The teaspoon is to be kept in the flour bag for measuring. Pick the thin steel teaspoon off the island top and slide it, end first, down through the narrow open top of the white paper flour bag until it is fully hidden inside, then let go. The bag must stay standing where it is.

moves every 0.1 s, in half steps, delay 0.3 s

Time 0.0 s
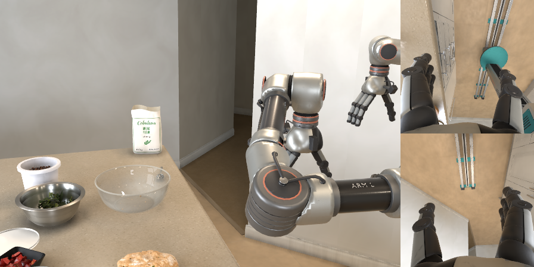C518 R645599604500600500404500473126t500425645i523574647m500574647r477574647e721554565 L563611498500600500596500527126t500576645i523426647m500426647r477426647e536589429

hold
B502500500
B506500502
B513500504
B520500505
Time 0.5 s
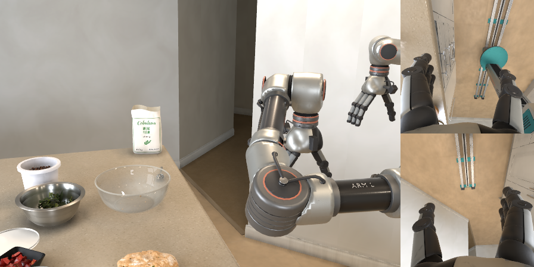C518 R645599604500600500404500473126t500425645i523574647m500574647r477574647e721554565 L563611498500600500596500527126t500576645i523426647m500426647r477426647e536589429

B526500506
B532500508
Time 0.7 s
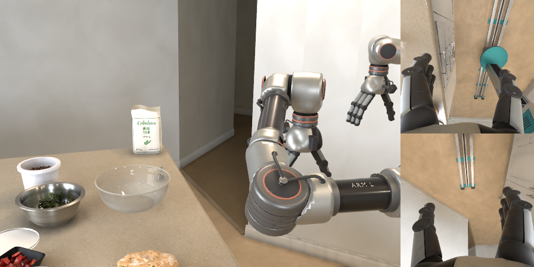C518 R644599606500600500404500472126t500425645i523574647m500574647r477574647e720554568 L562611499500600500596500528126t500576645i523426647m500426647r477426647e535589430

B538500510
B543499511
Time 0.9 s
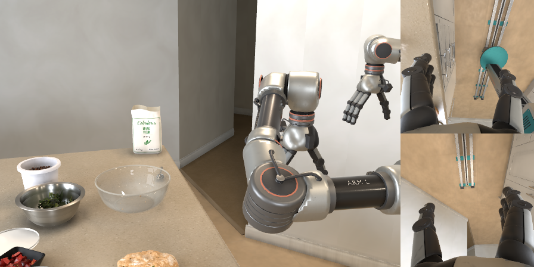C518 R641599611500600500404500471126t500425645i523574647m500574647r477574647e717554573 L560611504500600500596500529126t500576645i523426647m500426647r477426647e534589434

B548498512
B553498513
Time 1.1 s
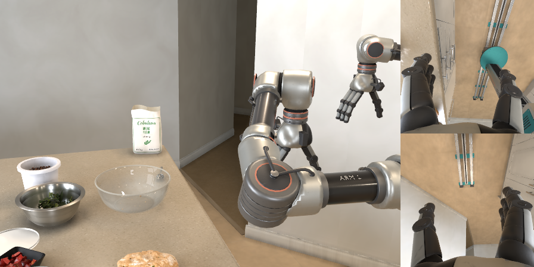C518 R636599618500600500405500470126t500425645i523574647m500574647r477574647e713554581 L557611509500600500595500530126t500576645i523426647m500426647r477426647e532589440

B558498514
B561497515
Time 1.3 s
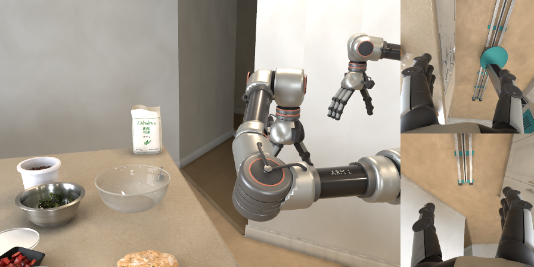C518 R631599627500600500405500468126t500425645i523574647m500574647r477574647e708554592 L554611517500600500595500532126t500576645i523426647m500426647r477426647e530589447

B564496516
B567495517
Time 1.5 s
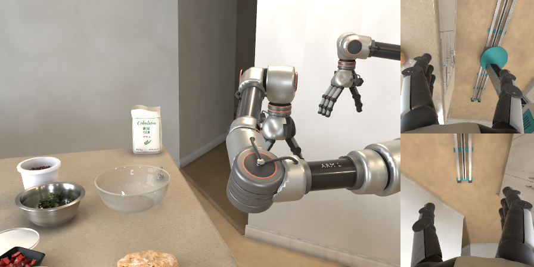C518 R624599638500600500406500466126t500425645i523574647m500574647r477574647e702554604 L549611526500600500594500534126t500576645i523426647m500426647r477426647e527589455

B569494518
B571493518
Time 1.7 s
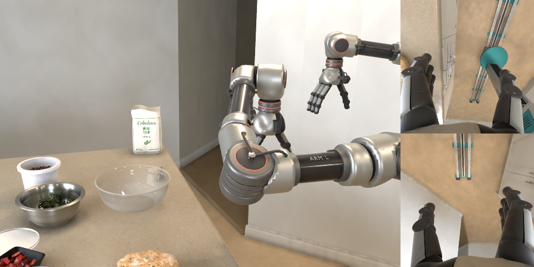C518 R616599650500600500407500464126t500425645i523574647m500574647r477574647e695554618 L544611537500600500593500536126t500576645i523426647m500426647r477426647e523589465

B572491518
B572490518
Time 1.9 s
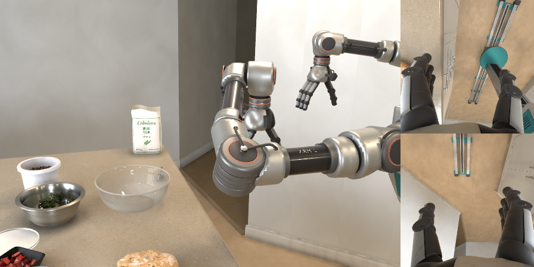C518 R608599662500600500408500461126t500425645i523574647m500574647r477574647e688554633 L539611547500600500592500539126t500576645i523426647m500426647r477426647e520589475

B571490518
B570489518
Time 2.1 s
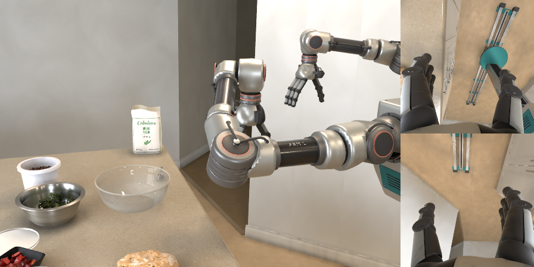C518 R600599676500600500409500459126t500425645i523574647m500574647r477574647e680554649 L534611559500600500591500541126t500576645i523426647m500426647r477426647e517589486

B569488518
B567488517
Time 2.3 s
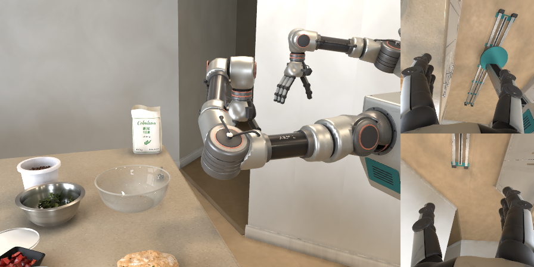C518 R591599689500600500410500456126t500425645i523574647m500574647r477574647e672554664 L529611571500600500590500544126t500576645i523426647m500426647r477426647e514589497

B564487516
B561487515
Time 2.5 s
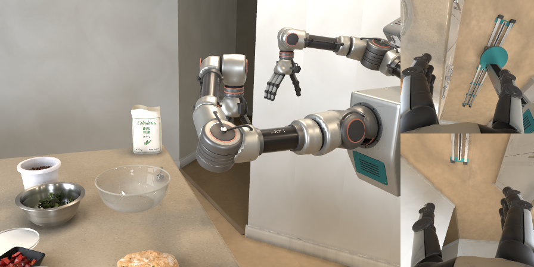C518 R583599702500600500411500454126t500425645i523574647m500574647r477574647e665554679 L524611582500600500589500546126t500576645i523426647m500426647r477426647e511589508

B557487515
B552487514
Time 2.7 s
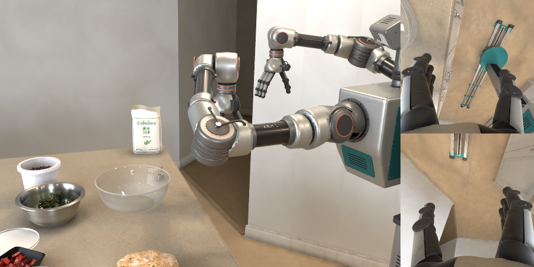C518 R575599714500600500413500452126t500425645i523574647m500574647r477574647e658554693 L519611592500600500588500548126t500576645i523426647m500426647r477426647e508589518

B548488513
B543489511
